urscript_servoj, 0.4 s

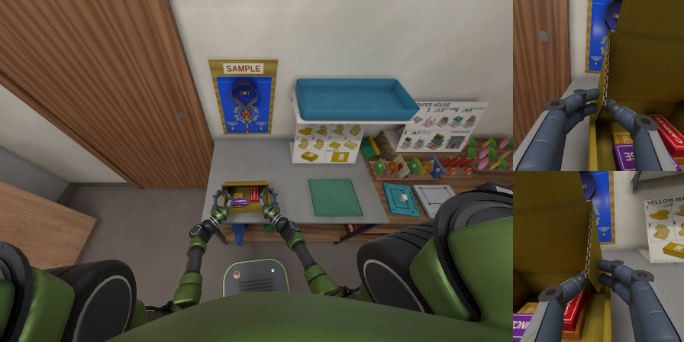R joints -11 -19 80 128 -40 -45, 494 -105 904, 100 3 -3, 3 -100 -1, 0, tips 0 -9 145, 12 6 145, -12 6 146. L joints 3 -15 78 109 -56 -32, 509 126 904, 99 -16 -3, -16 -99 0, 0, tips 0 9 144, 12 -6 145, -12 -8 145. Torso joints 733. Base. Head -6 57. Camera 98 -7 1725, 54 -5 -84, -10 -99 0
servoj([-0.1970, -0.3238, 1.3902, 2.2421, -0.7020, -0.7920]) # right
rq_move(255) # right
set_thumb([0.000, -0.009, 0.145]) # right
set_index([0.012, 0.006, 0.145]) # right
set_middle([-0.012, 0.006, 0.146]) # right
servoj([0.0465, -0.2699, 1.3528, 1.9042, -0.9788, -0.5630]) # left
rq_move(255) # left
set_thumb([0.000, 0.009, 0.144]) # left
set_index([0.012, -0.006, 0.145]) # left
set_middle([-0.012, -0.008, 0.145]) # left
set_torso([0.733])
set_base([0.000, 0.000, 0.0000])
set_head([-0.1004, 1.0002])

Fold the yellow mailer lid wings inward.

servoj([-0.2099, -0.3106, 1.3380, 2.3172, -0.7234, -0.8876]) # right
set_thumb([0.000, 0.000, 0.141]) # right
set_index([0.012, -0.004, 0.142]) # right
set_middle([-0.012, 0.000, 0.143]) # right
servoj([0.0475, -0.2542, 1.2946, 1.9554, -1.0050, -0.6456]) # left
set_thumb([0.000, 0.000, 0.140]) # left
set_index([0.012, 0.004, 0.141]) # left
set_middle([-0.012, -0.003, 0.144]) # left
set_base([0.000, 0.000, 0.0001])
set_head([-0.0978, 0.9999])
